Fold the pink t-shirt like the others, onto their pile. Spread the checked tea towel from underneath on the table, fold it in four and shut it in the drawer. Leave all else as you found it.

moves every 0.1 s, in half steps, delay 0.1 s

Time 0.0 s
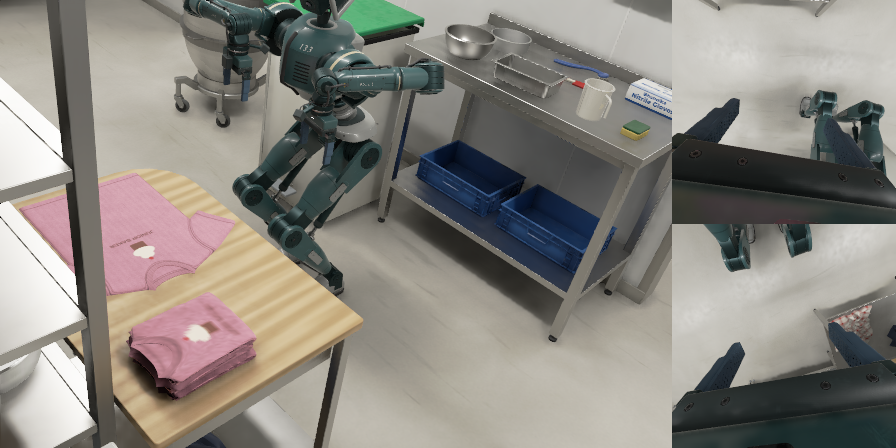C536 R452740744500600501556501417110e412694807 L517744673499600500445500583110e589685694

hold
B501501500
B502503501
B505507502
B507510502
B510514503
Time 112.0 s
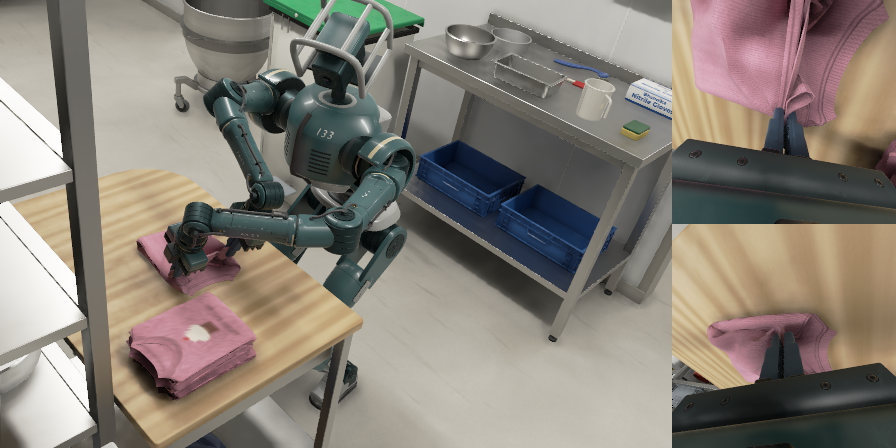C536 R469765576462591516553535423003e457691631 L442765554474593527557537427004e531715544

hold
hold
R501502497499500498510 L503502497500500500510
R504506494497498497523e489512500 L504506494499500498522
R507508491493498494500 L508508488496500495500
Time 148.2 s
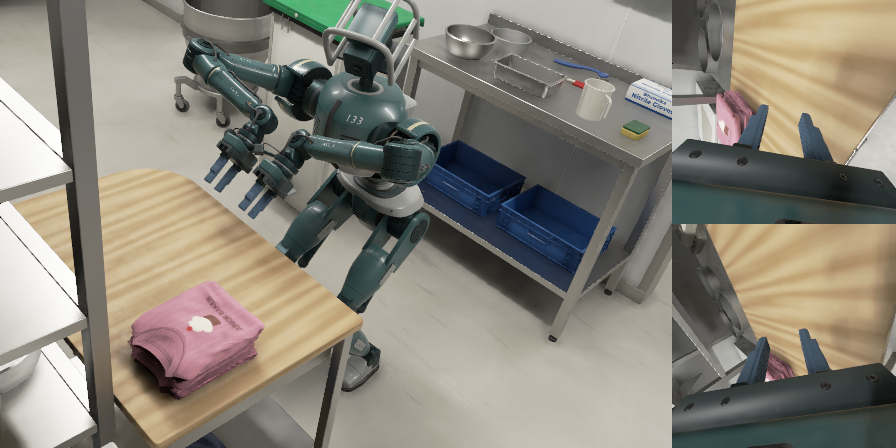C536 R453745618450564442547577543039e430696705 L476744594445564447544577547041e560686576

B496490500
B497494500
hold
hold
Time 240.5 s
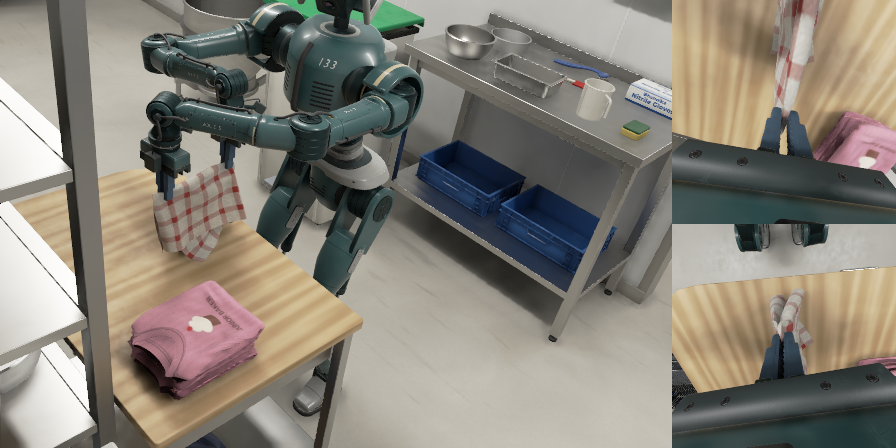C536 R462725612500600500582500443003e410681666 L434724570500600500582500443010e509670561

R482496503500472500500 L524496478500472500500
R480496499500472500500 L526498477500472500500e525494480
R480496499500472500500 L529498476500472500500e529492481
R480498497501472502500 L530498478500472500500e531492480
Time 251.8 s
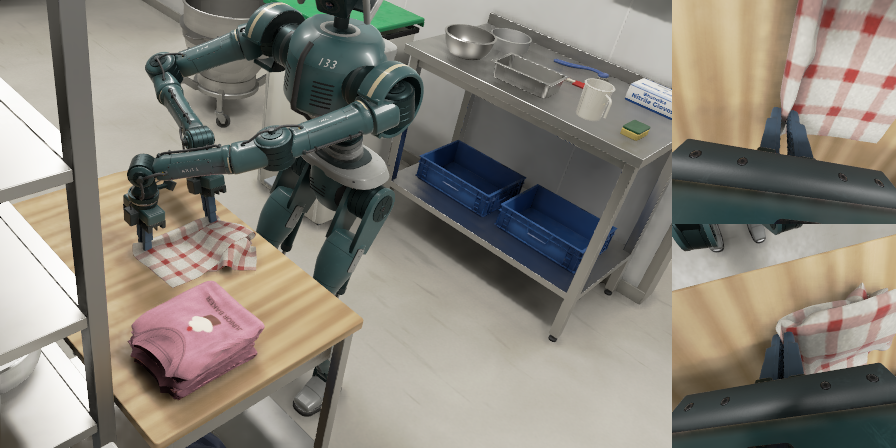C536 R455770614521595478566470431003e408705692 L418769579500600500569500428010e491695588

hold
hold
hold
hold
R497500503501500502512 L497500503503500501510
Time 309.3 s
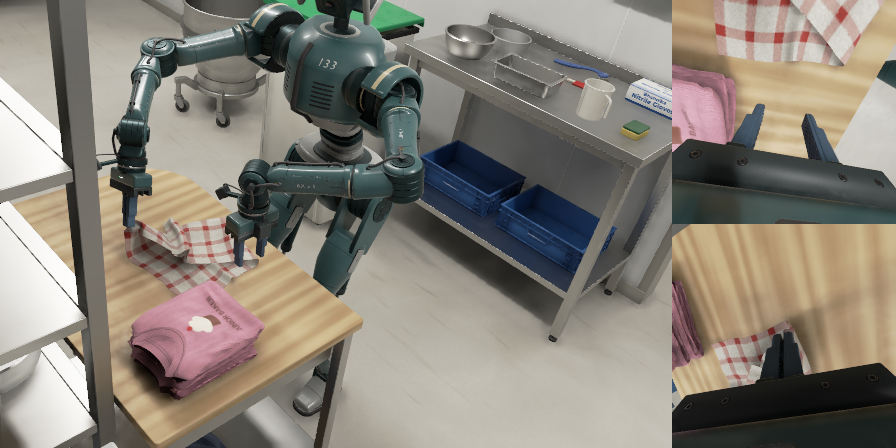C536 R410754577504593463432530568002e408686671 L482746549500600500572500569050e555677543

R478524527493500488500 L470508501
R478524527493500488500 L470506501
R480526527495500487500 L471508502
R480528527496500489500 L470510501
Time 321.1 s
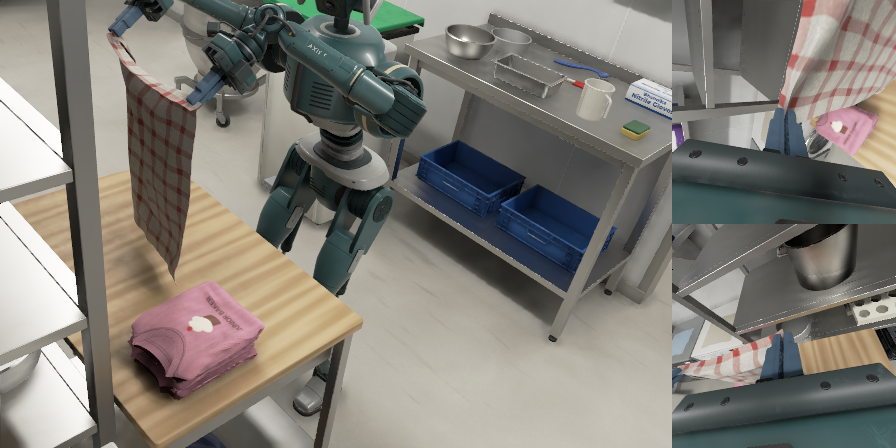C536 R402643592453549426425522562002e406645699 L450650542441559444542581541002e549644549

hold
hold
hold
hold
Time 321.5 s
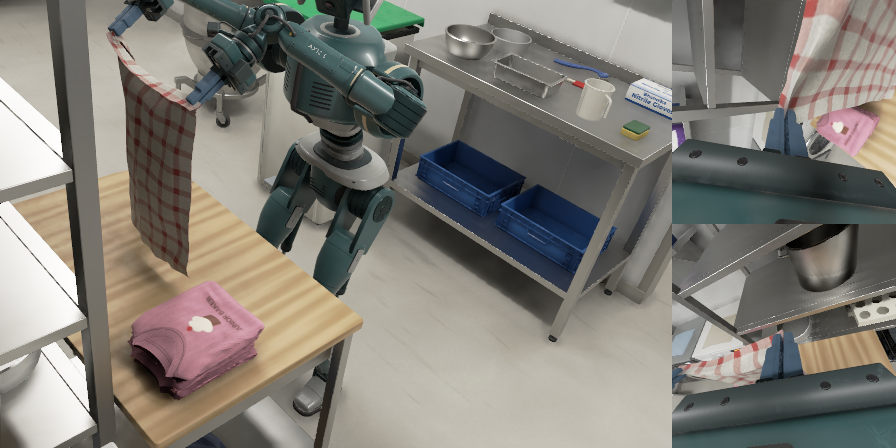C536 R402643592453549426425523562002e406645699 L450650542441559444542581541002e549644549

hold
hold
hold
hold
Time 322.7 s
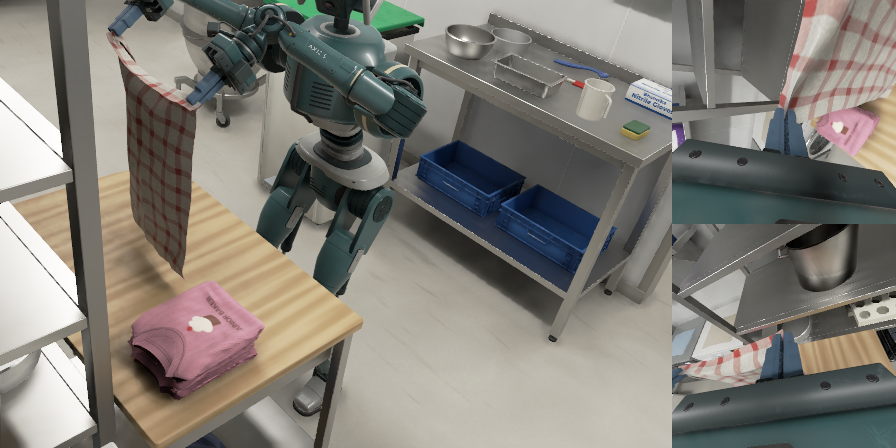C536 R402643592453549426425523562002e406645699 L450650542441559444542581541002e549644549

hold
hold
hold
hold
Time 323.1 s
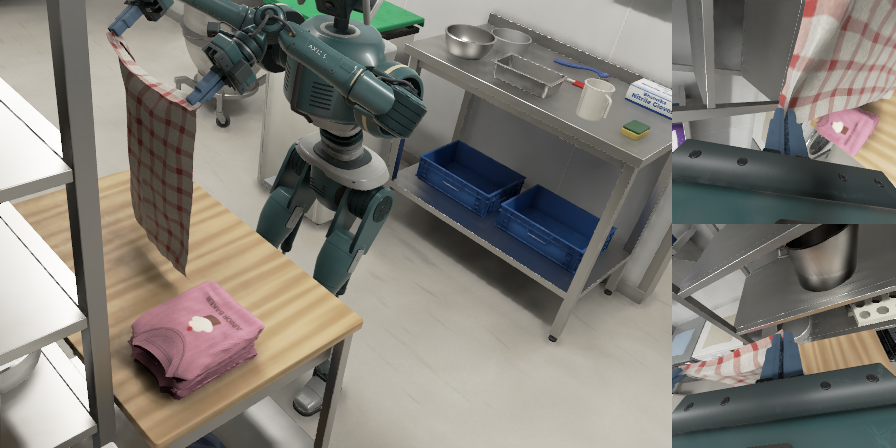C536 R402643592453549426425523562002e406645699 L450650542441559444542581541002e549644549

hold
hold
hold
hold
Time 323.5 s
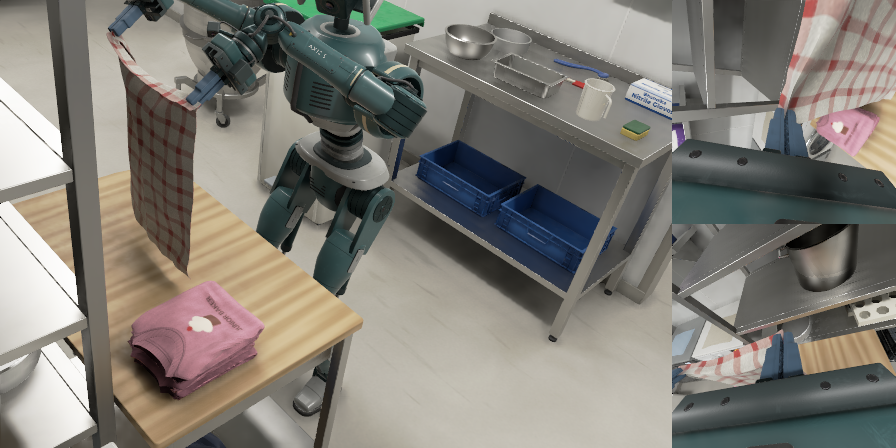C536 R402643592453549426425523562002e406645699 L450650542441559444542581541002e549644549

hold
hold
hold
R497502497 L497502497
R493504492 L493504492
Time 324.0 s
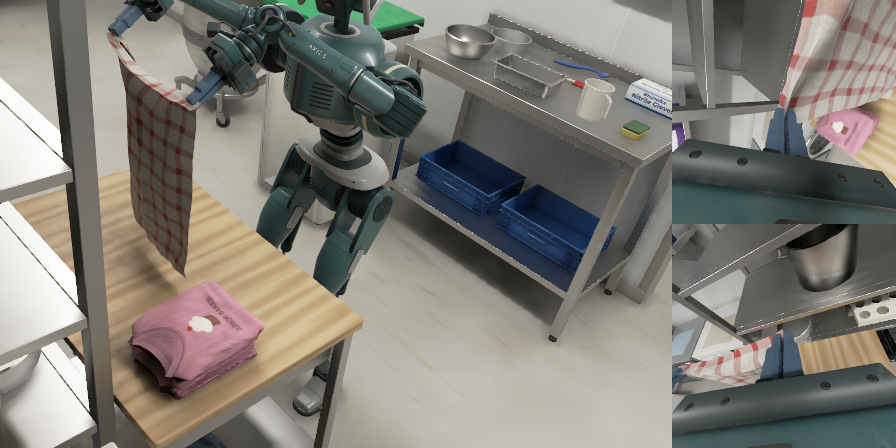C536 R402643592453549426425523562002e406645699 L450650542441559444542581541002e549644549

R486508486499500503500 L486506486498500501500
R483508483 L483508483497500503500
R481510484497500503500 L483510483497500503500
R482508486497500503500 L483508483497500503500
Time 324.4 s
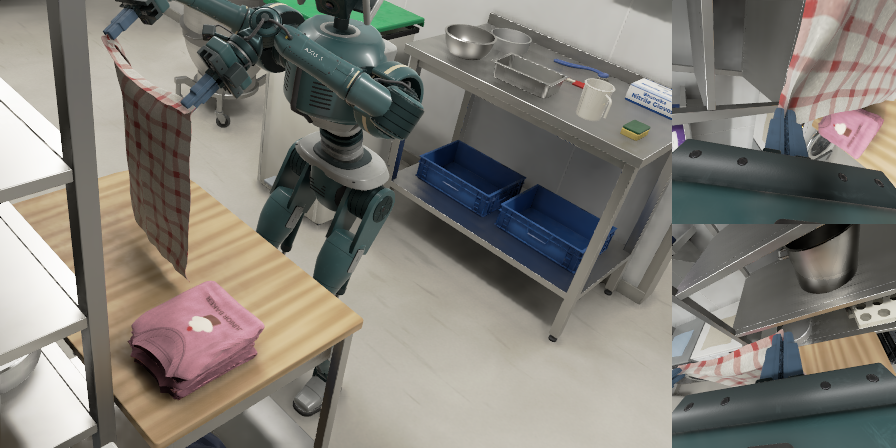C536 R399644589453548426425522562002e406647697 L447652539441557443541582540002e548646549

R486508486 L484506487e494500500
R490504491 L488506492e496498501
R496502495
L499500498
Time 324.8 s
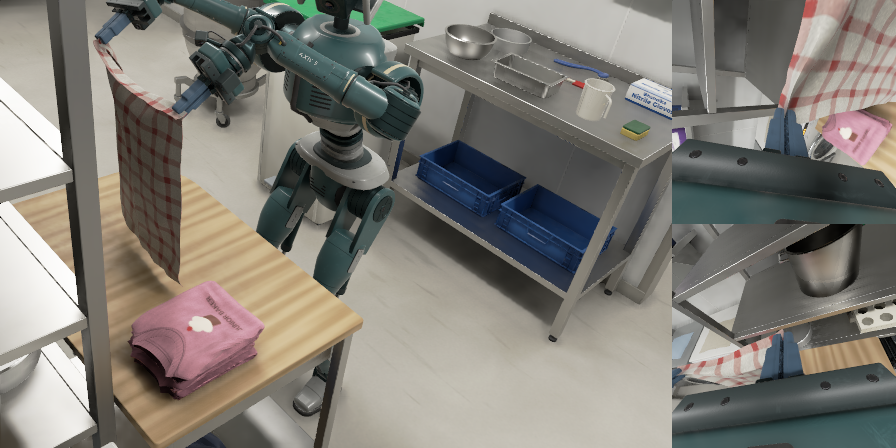C536 R396646587452546425425522562002e405648696 L445653536440556443541583539002e547646549

hold
R500500500
hold
R501502502 L501504502
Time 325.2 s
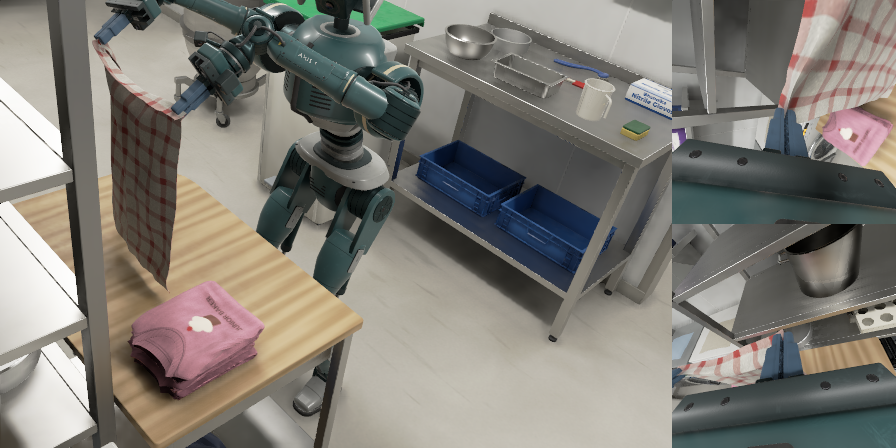C536 R396646586452546425425522562002e405648696 L444653536440556443541583539002e547646549

R503510503 L503512503
R507520506503500497500 L508520505502500499500
R512532510506500493500e497502510 L513530512505500496500
R517538517508500493500e498502511 L519536516506500493500
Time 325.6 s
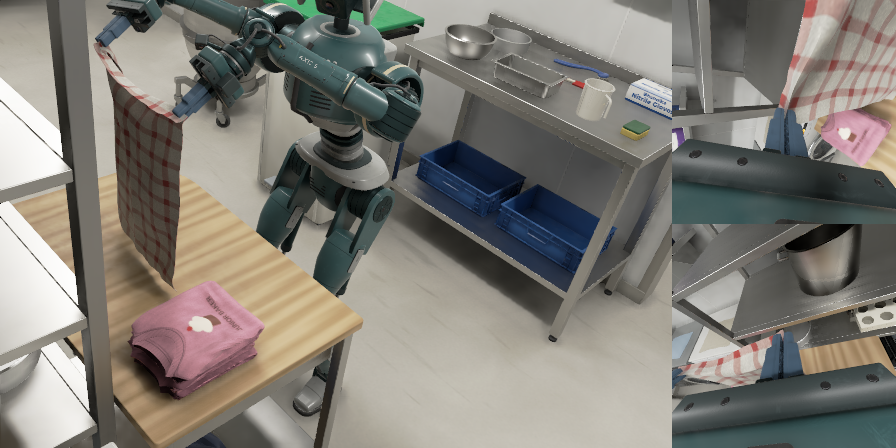C536 R397649587453548426425522562002e405648697 L446656537441557443541582540002e548647548

R522534524508500493500e498502518 L523534521506500493500
R527530526508500493500 L527530526506500493500
R531522527508500493500 L530524529506500493500
R532520529508500493500 L532520529504500494500
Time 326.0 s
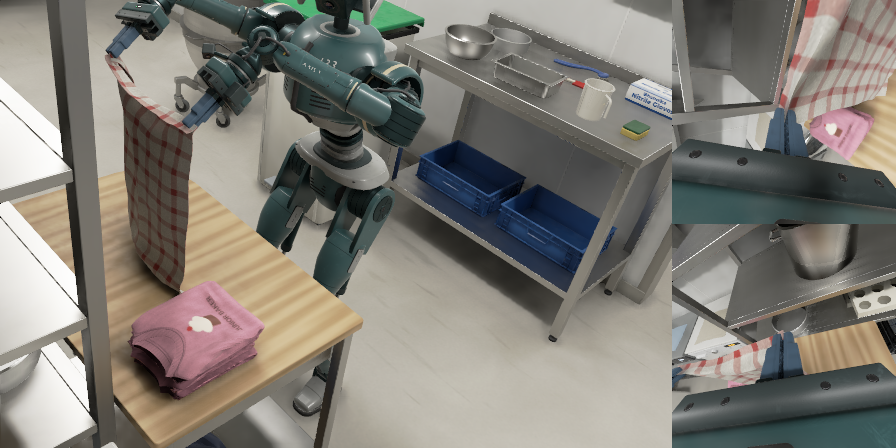C536 R402656592456554429426523563002e404649700 L451663542443562446545578543002e551649547

R533518530508500493500 L533518530504500494500
R531516531507500491500 L533516530506500493500
R531518531507500491500 L531516531506500493500
R532520529508500493500 L531520531506500493500
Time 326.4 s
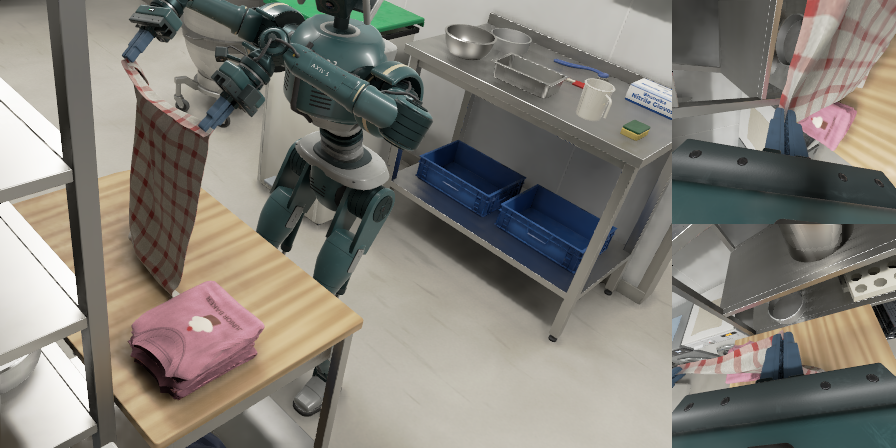C536 R409659599459560432428524565002e404649703 L457666548446566448548575546002e554649547

R532524529510500492500 L532524529506500493500
R530524527509500490500 L531526527508500493500
R528526528508498488500 L530526527507500491500e511498500
R530528527508498488500 L528528528507500491500e509496501
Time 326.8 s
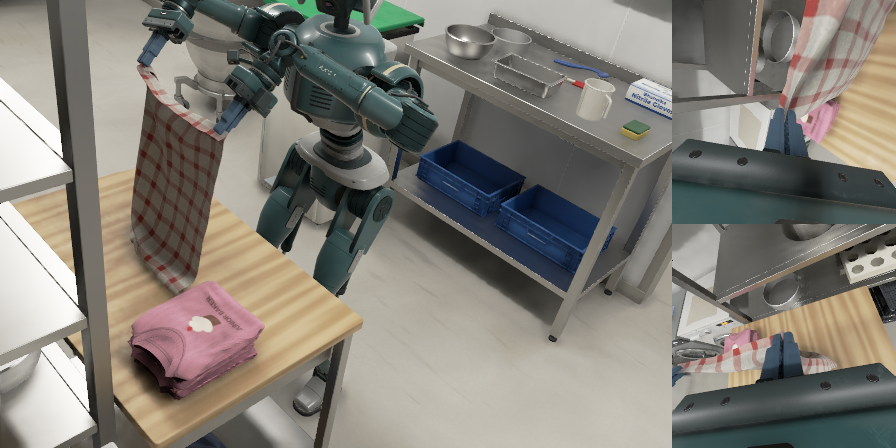C536 R416664605463567436429524566002e404650706 L464672555449571452551570549002e557650547

R529530525508498488500 L528528528508500493500
R529532525511500489500 L529530525508500493500
R526532524511500489500 L527530526507500491500
R526532524510498488500 L527532526507500491500
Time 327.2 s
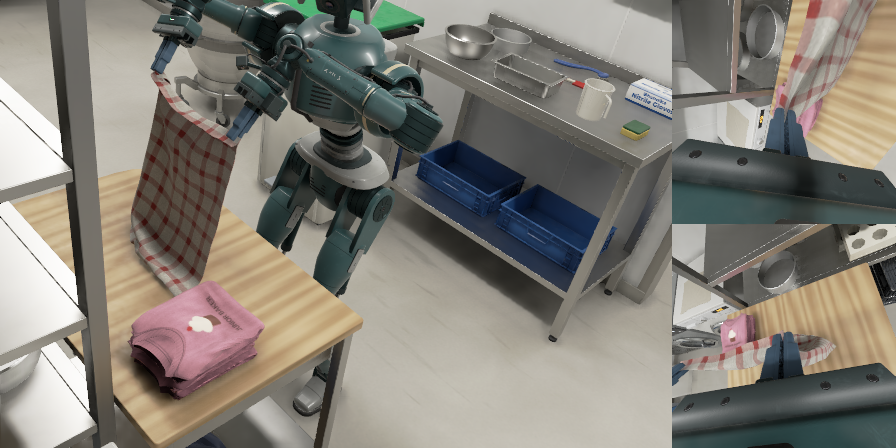C536 R422671611469574440431526567002e404651707 L470678560453576455555565553002e559651546

R524532525510498488500 L526532524509500490500
R526532524510498488500 L526532524509500490500
R526534524510498488500 L526534524509500490500
R526536524510500488500e500504511 L526534522509500490500
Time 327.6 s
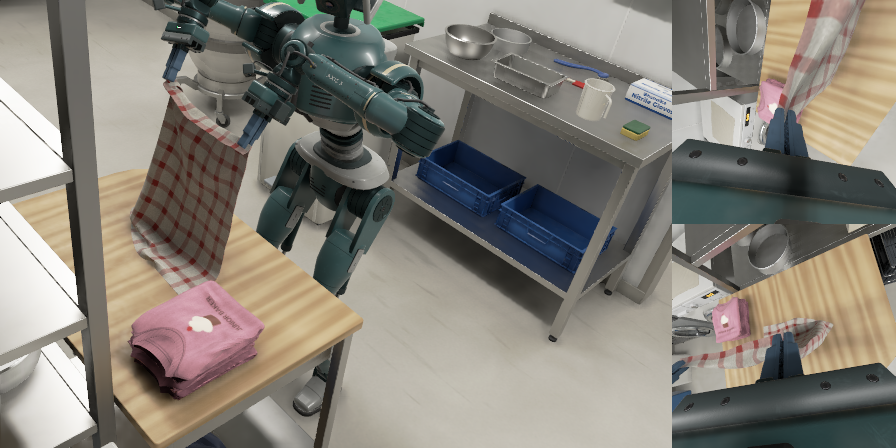C536 R427677616477580445432527568002e403653709 L475684566458582460559558556002e560652546

R524536523510500488500 L524536525511500489500
R523536521510498488500 L524536523510500488500
R523538521511498485500 L524538523510500488500
R523538521510500486500 L523538521510500488500
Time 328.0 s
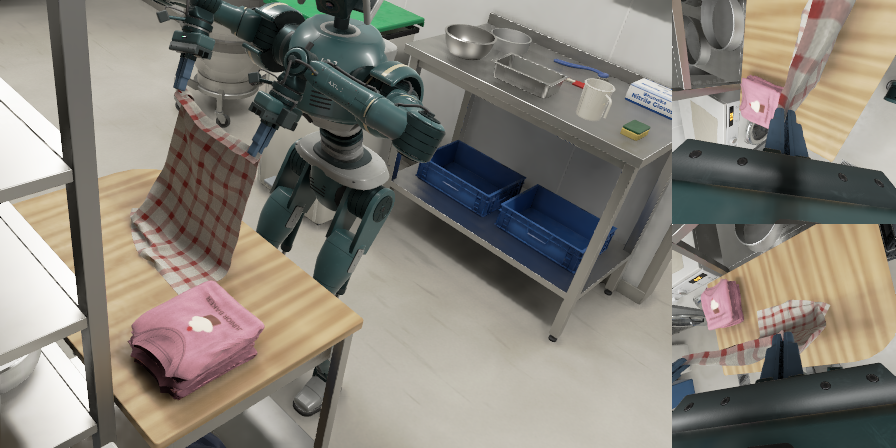C536 R432685621485586451434528570002e403655711 L480692571465587466563549560002e560655545

R523540521510500488500 L523538521512500487500
R521540522512500487500 L522538519513500489500e504504500
R520540520512500487500 L522540519513500489500e506510498
R520540518510500486500 L520540520512500487500e499514496
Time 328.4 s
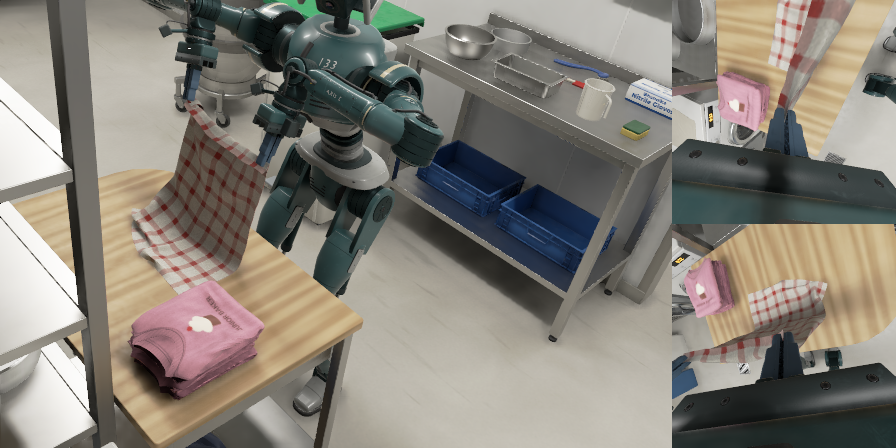C536 R437693625494591458437529572002e403658712 L485700575473593474567538564002e561657545

R519540516510498486500 L520540520512500487500
R517542517511498485500 L518540519510500488500
R517542517510500488500 L517542517510500488500
R516542515510500488500 L516542515513500489500
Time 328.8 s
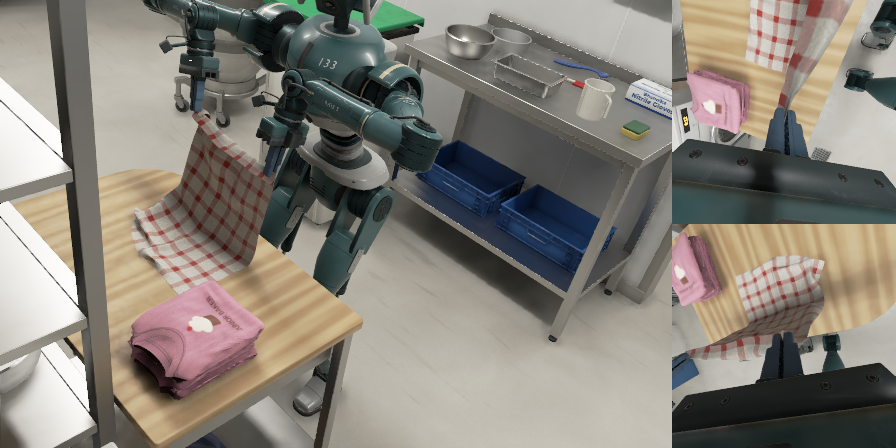C536 R441702629504594465439529574002e402662713 L489709579481597482570526567002e560660544

R516542513510500486500 L516542513513500489500
R514542514510500486500 L516542513510500488500
R511544513508500486500e499518509 L513542512510500488500
R511542511506500487500e501512508 L511540513509500490500
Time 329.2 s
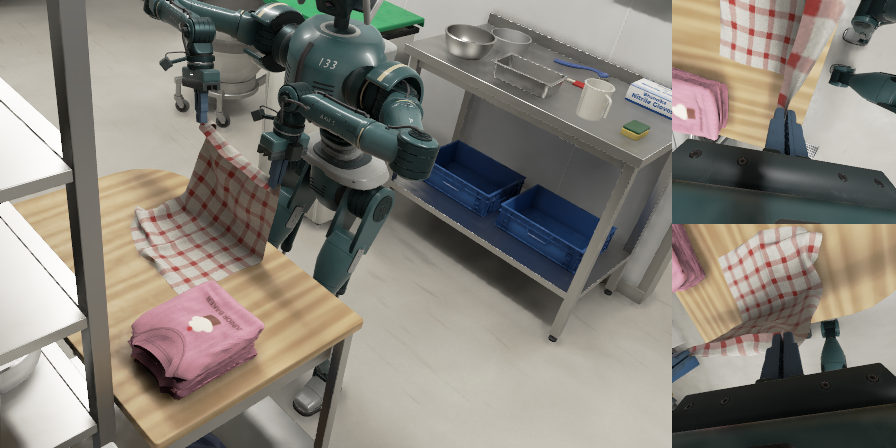C536 R444711632513595472442530576002e402666714 L492718582490599490572514568002e559665543

R510532509505500492500e500512504 L510532509508500493500
R507522506504500494500 L507522506506500493500
R503510503503500497500 L503510503
L501504502
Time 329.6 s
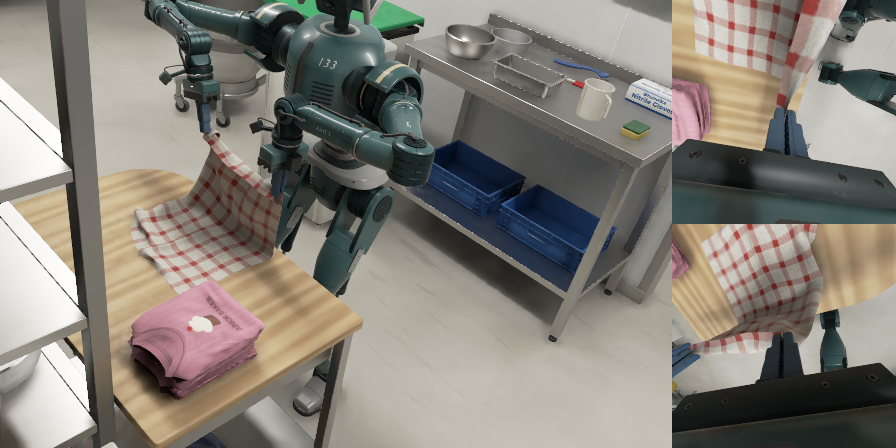C536 R446717634519595475444531577002e401669715 L494724584495600495572507569002e559667543

R500500500
hold
hold
hold
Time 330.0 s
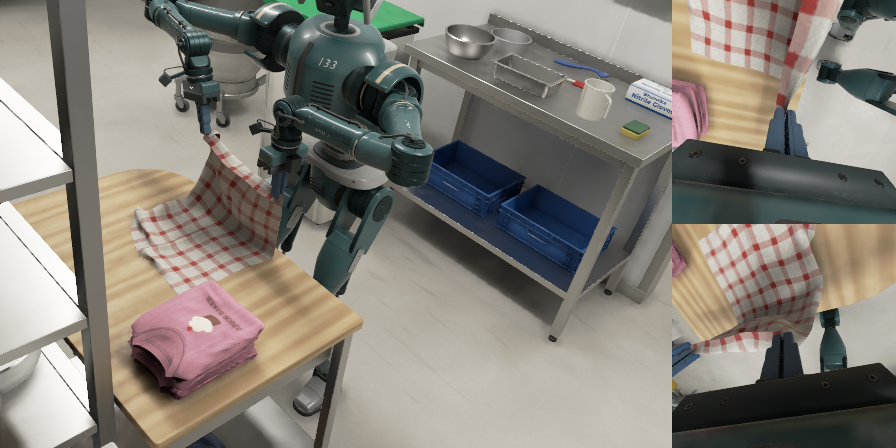C536 R446717634519595476444531577002e401669714 L494724584495600495572507569002e558667543

hold
hold
hold
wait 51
R494488496496500501500 L494486496497500503500
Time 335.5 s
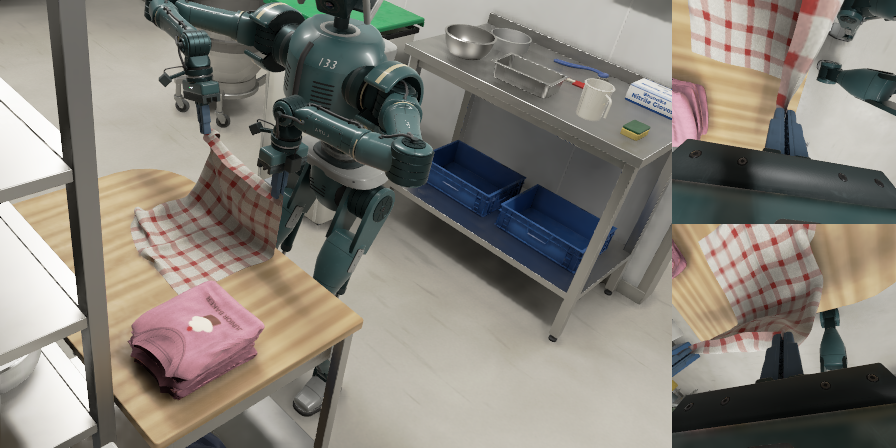C536 R446717634519595476444531577002e401669714 L494724584495600495572507569002e559667543

R488474492491500504500 L488472490493500509500
R480456486486500508500 L481454484488500513500
R475446484482500509500 L478444481486500514500
R471440479483498511500 L473438478485500516500
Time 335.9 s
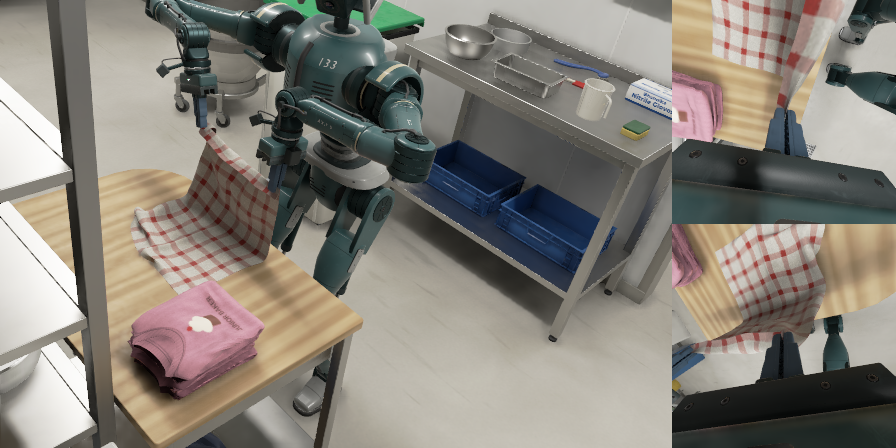C536 R442709631514593467442535574002e402667717 L491716581487598488571518568002e559664544

R471440479483498511500 L469438475483500517500e501468504
R470440477480498510500 L469438473483500517500e500466506
R467440476478498510500 L469438473485500516500e500470506
R467440474481498511500 L468438471485500516500
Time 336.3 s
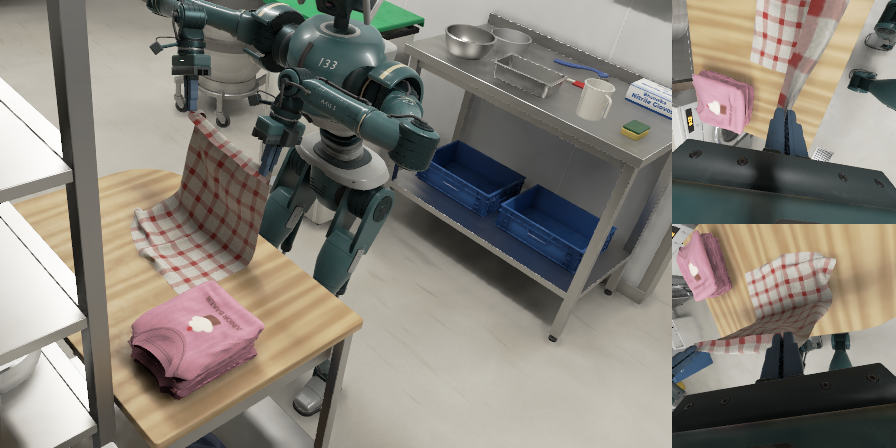C536 R435695626508588453438541566002e403664720 L483701575474593475567536565002e559657545

R468442471481498511500 L468440471485500516500
R467442470481498511500e503482503 L467442470485500516500
R465444470480498510500 L465442468485500516500
R467444470480498510500 L465444468485500516500
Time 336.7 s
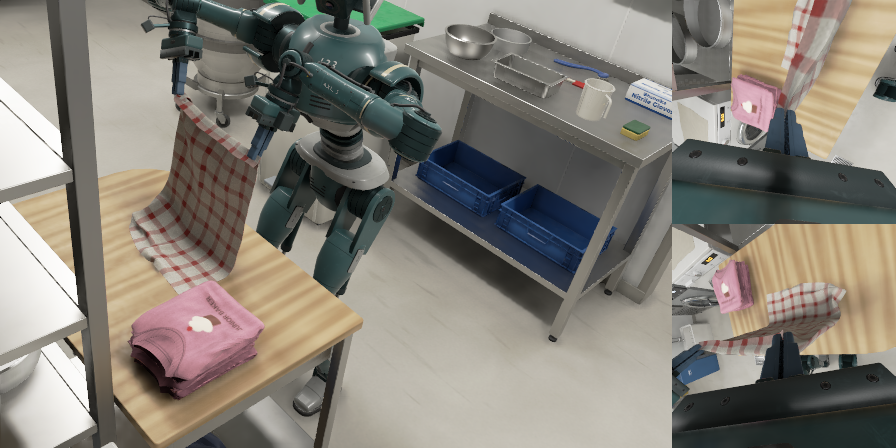C536 R428684620502582443434544561002e403661720 L477690569465587466563548561002e558653546

R466444468480498510500 L466444468485500516500
R466442466481496511500 L466444466486500514500
R464442467481496511500 L463444465486500514500
R464446467480496510500 L461446465486500514500
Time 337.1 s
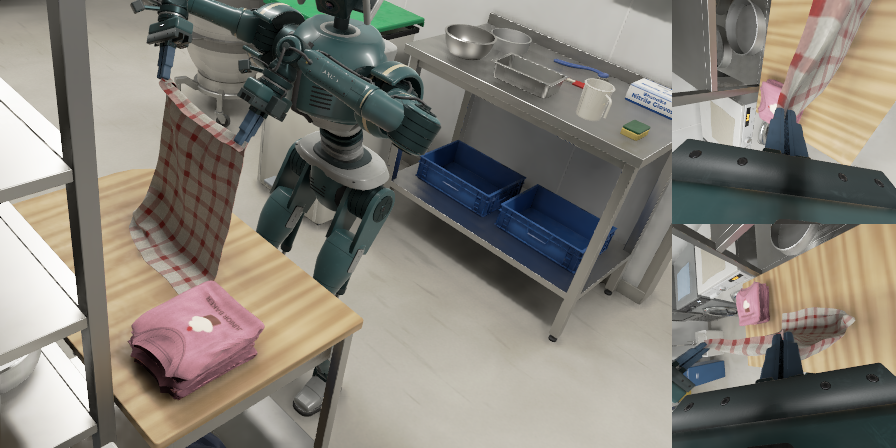C536 R421672613498573432429547553002e403660718 L470678562456580458558561555002e557650547

R461446465480494510500 L461446465487500516500e494482507
R461448464481494511500 L461448464489500515500
R461450464481496511500 L461450464488500513500
R460452462483496511500 L460454462488500513500
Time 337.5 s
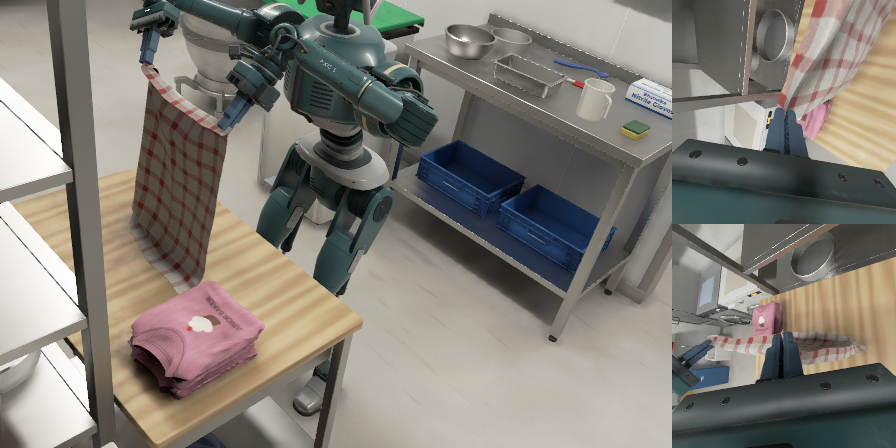C536 R413662605496563422424548543002e403659715 L462667554449571451551571549002e555647548

R457456460483496513500e499492479 L457456459486500514500
R454460457483498513500e499492479 L456462457488500513500
R454464457485500512500 L453466456488500513500
R453468456487500511500 L453470454490500512500
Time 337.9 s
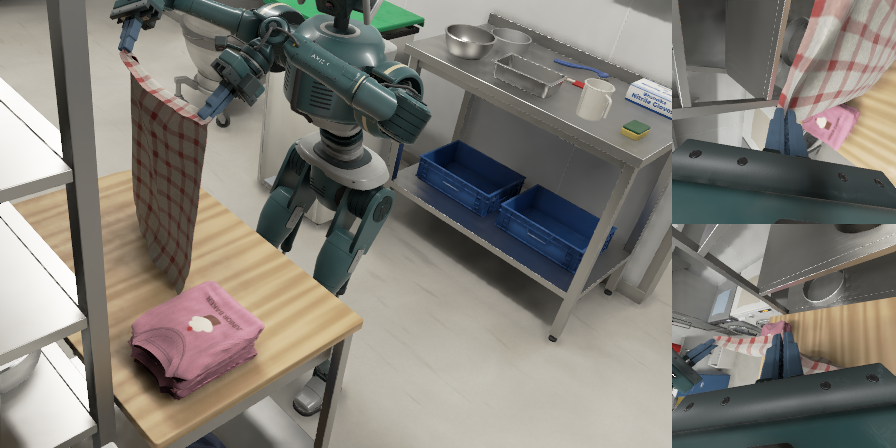C536 R404653596493553416419546536002e402658710 L452658545443561445544579542002e551646548

R453470454488498513500 L451472454489500511500
R451474454488500513500 L451474454489500511500
R451476454487500511500 L451476454491500510500
R448480453487500511500 L450480453491500510500e474498505
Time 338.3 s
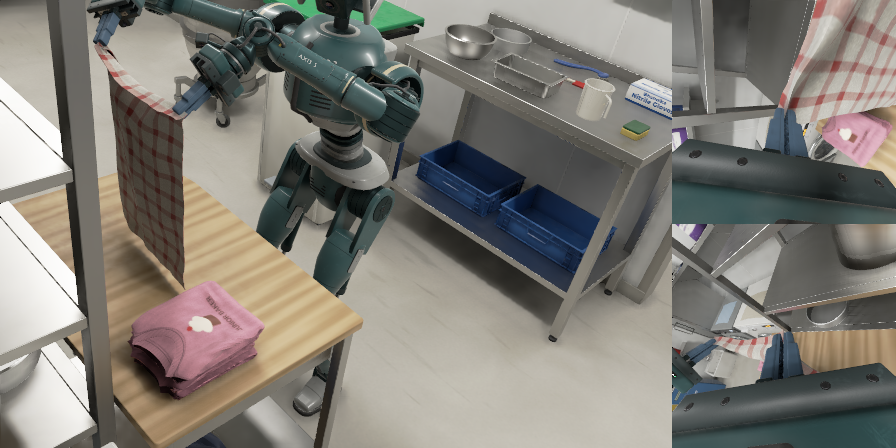C536 R393647586489545411415542532002e402658701 L442653535439553441539585537002e545647549

R450482453489500511500 L450484453491500510500
R450486453490502512500 L448488453491500510500
R448494453488504513500e503502463 L449494451493500509500
R448504453488504513500e503506463 L450502453493500509500
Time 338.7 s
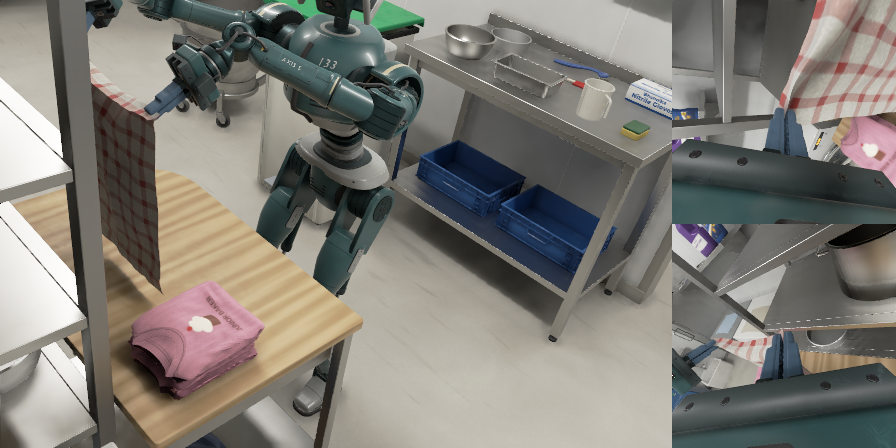C536 R383645576485537408412537529002e403659693 L431650525436546438533589532002e538647550

R451508456490504512500e504510464 L451508456494500507500
R461510464492504512500 L461512464496500506500
R471510475495504508500 L473510474496500506500
R486506486 L487506488
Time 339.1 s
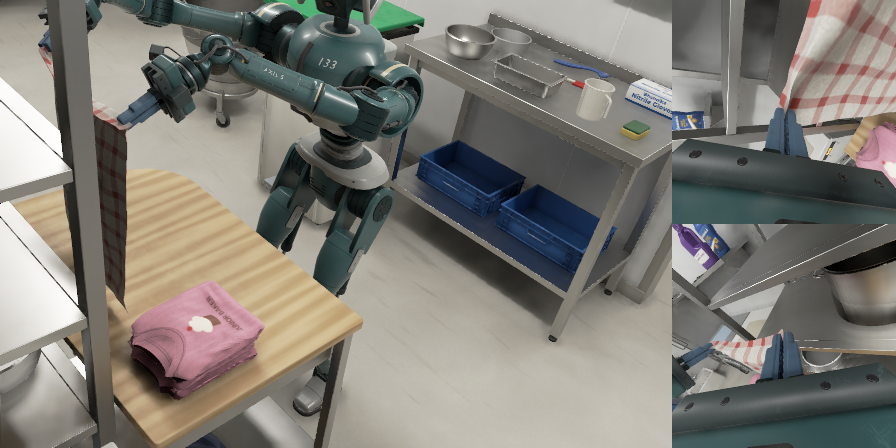C536 R374647568480530407410531530002e403661686 L423652517434541437530591529002e532650551

R497500497499502503500
hold
R501500502
hold
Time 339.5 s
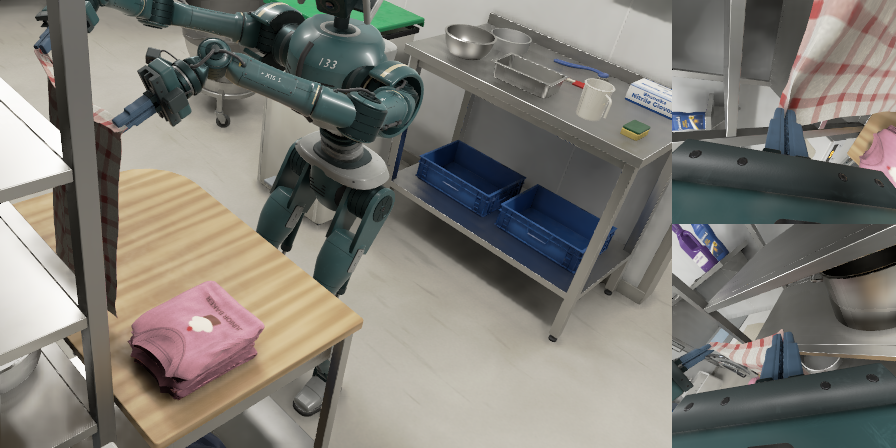C536 R374647568479529407410531530002e403661686 L423652517434540437529591528002e532651551

hold
R500500500
hold
hold
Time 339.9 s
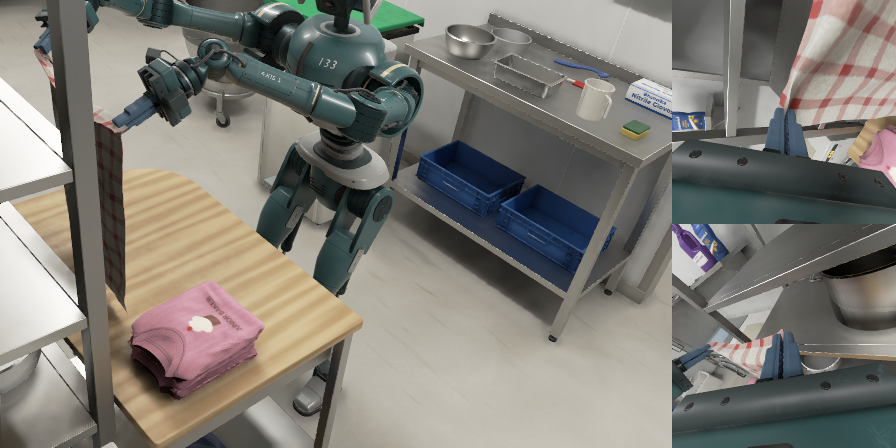C536 R374647568479529407410531530002e403661686 L423652517434541437529591528002e532651551

hold
R500508500 L500508500
R500516500 L500516500
R500528500 L500528500
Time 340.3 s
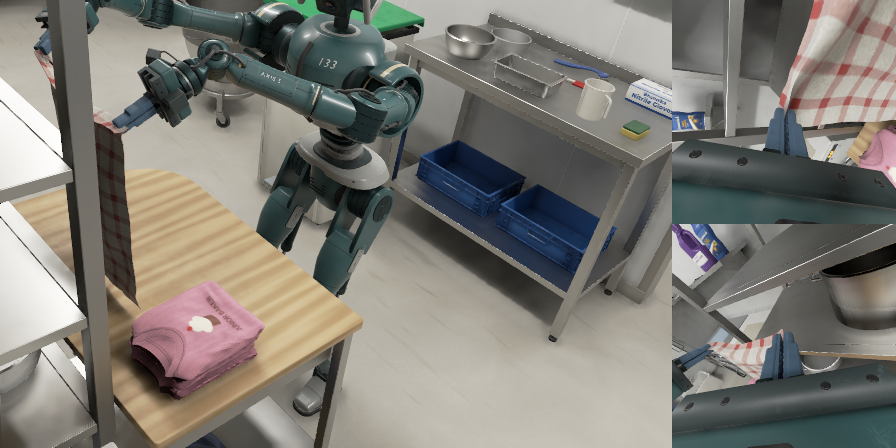C536 R374649568479529407410531530002e403662686 L423654517434541437529591528002e532651551

R503534501 L503534501501500497500
R505536507 L506538504
R511534511499498498500 L511534511503500497500
R519522516503498497500 L517524517503500497500
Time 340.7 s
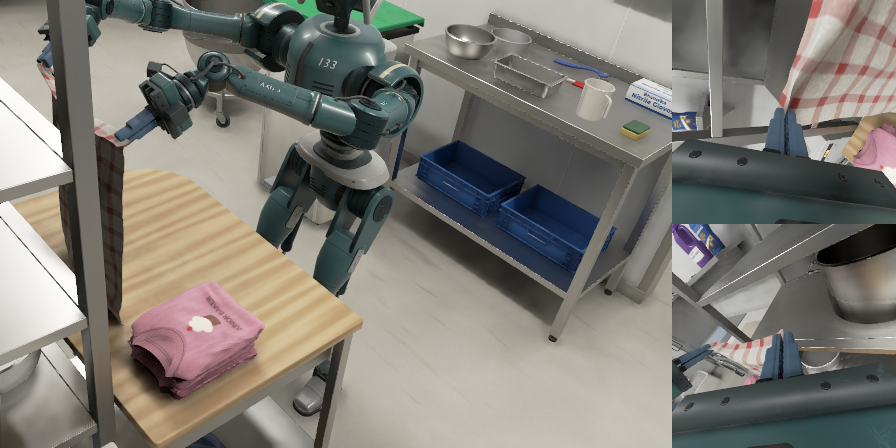C536 R375656569479529407410531530002e402665689 L424662518435542437531591529002e533654549

R526512522504498494500 L526510522505500496500
R530504527506498493500 L530504527505500496500e524490495
R528504528506498493500 L530502529503500497500
R528504528506498493500e499492530 L528504528503500497500
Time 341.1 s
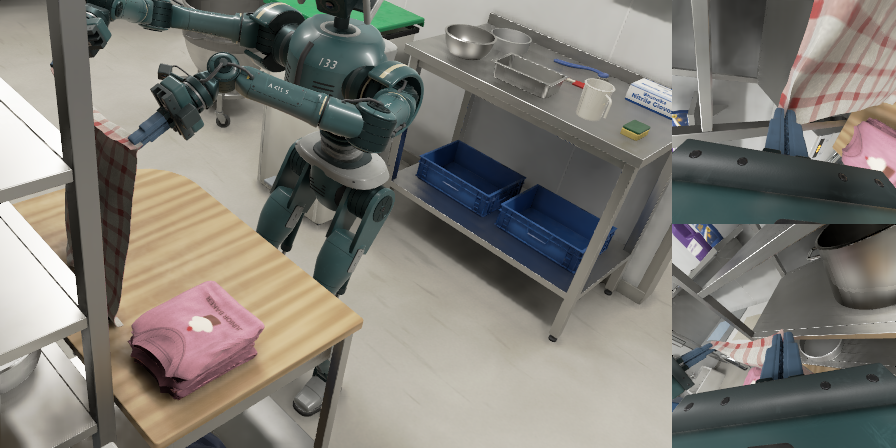C536 R380658574481534408411534530002e401666695 L429663523436546438533589532002e538653548

R530504527505496492500e498492524 L527504526505500496500
R530502527505496492500e499496526 L529502525504500494500
R531502527505496492500e500494522 L530502529504500494500
R529504525506498493500 L530502527505500496500
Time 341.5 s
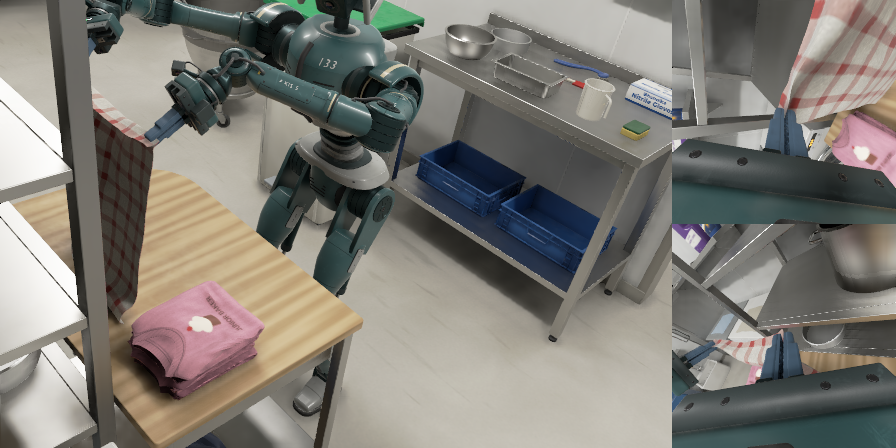C536 R387658580486538409412538530002e401664700 L435664529438550440536587534002e542652548

R529506525506498493500 L530504527505500496500
R528504528505498492500 L527506526504500494500
R530504527505496492500 L527504526504500494500
R530504527507496491500 L530504527504500494500
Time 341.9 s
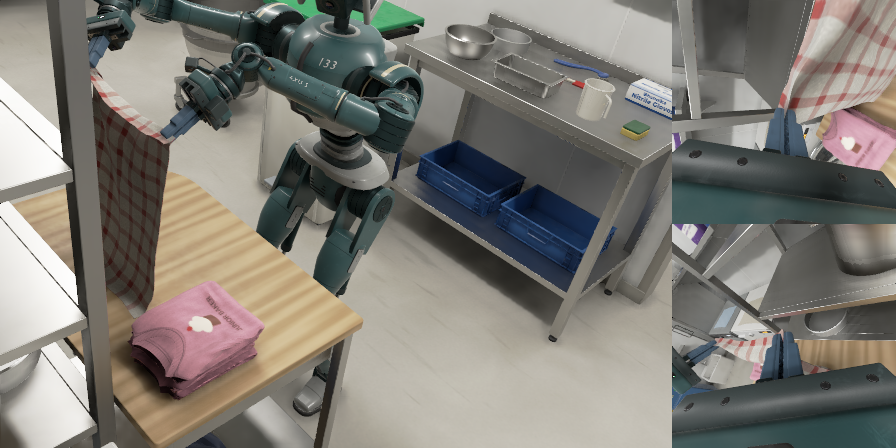C536 R393660586489543410414541530002e401664705 L441665535439554441539584537002e546652547

R530504527507496491500 L530504527504500494500
R530502527505496492500 L530504527506500493500
R530504527505496490500 L528504528506500493500
R530504527507498489500 L530504527506500493500e516486503
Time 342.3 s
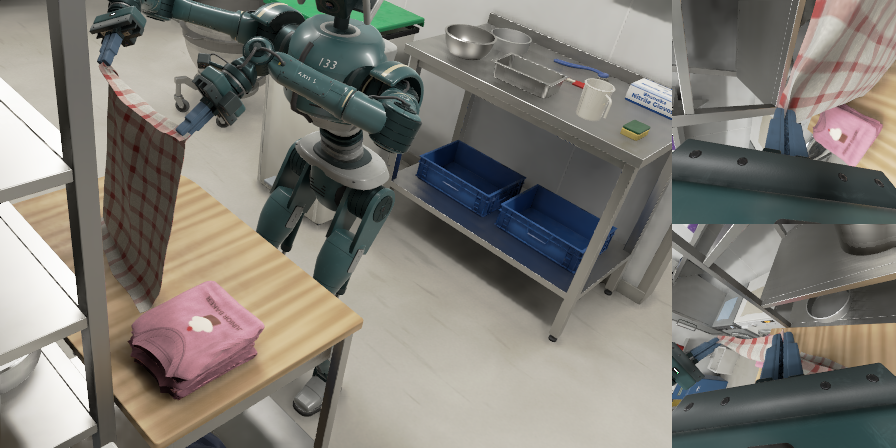C536 R399660592494547412416546530002e401664709 L448666541441558444542581540002e549651547

R529506525507498491500 L529504525506500493500e516488503
R523502521506496493500 L524502523506500493500
R516502515504496494500 L517502517
R509500507
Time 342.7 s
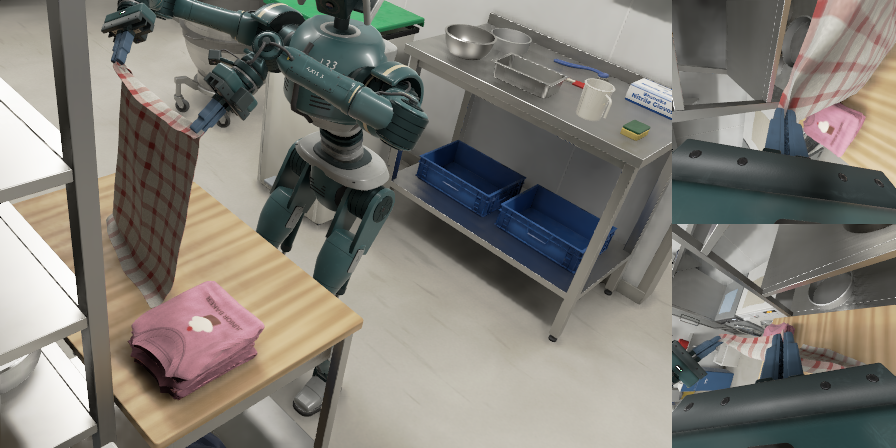C536 R404661596499551414418549530002e402664712 L453666545444562446545578543002e552649547

L503502501502500499500
L500500500
hold
hold
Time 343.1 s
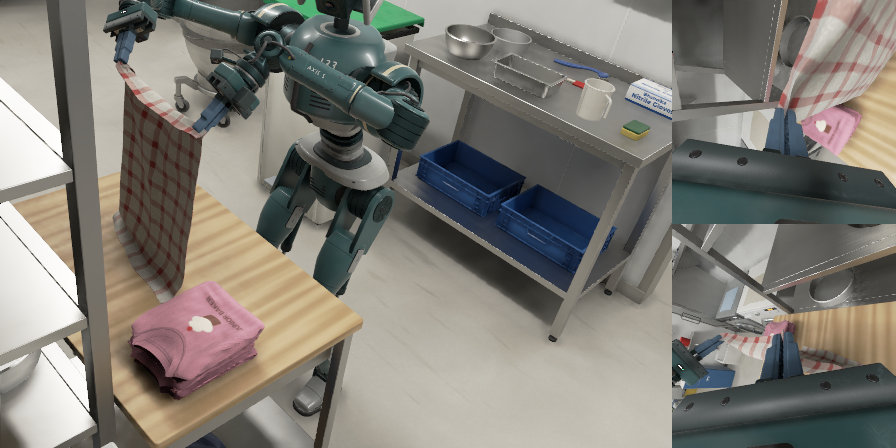C536 R404661596499551414418549530002e402664712 L453666546444563446545578544002e552649547

hold
hold
hold
hold
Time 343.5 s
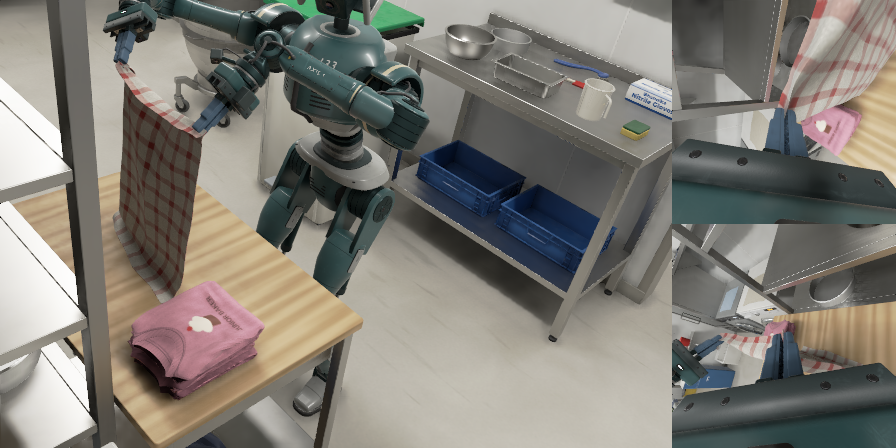C536 R404661596499551414418549530002e402664712 L453666546444563446545578544002e552649547

hold
hold
hold
hold
